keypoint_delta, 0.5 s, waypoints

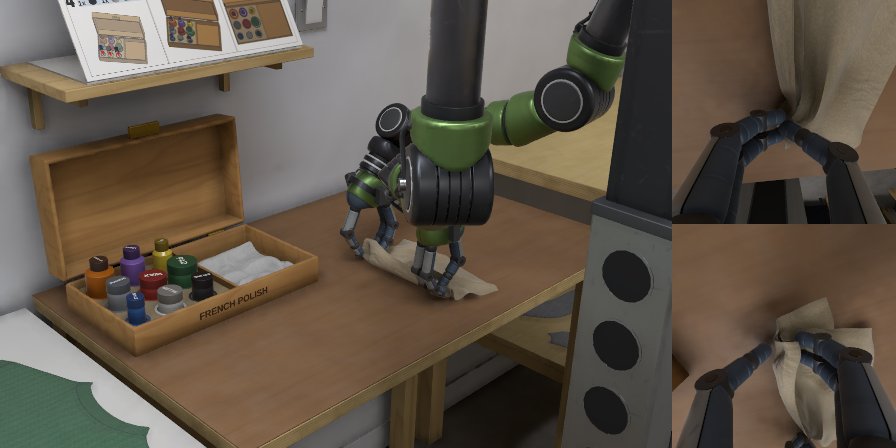R 70 683 1511, 2 100 2, 85 -3 53, 26, tips 0 -22 146, 12 21 147, -12 21 147. L 189 685 1353, 4 100 3, 83 -5 56, 0, tips 0 5 142, 12 -7 144, -12 -5 144. Base. Camera 1527, 0 39 92, 100 -1 0

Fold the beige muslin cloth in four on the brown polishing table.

R502499501485501492511501504t500492500i500508500m500508500 L500500500500500500500500500t500481488i500517492m500515492 B500500500
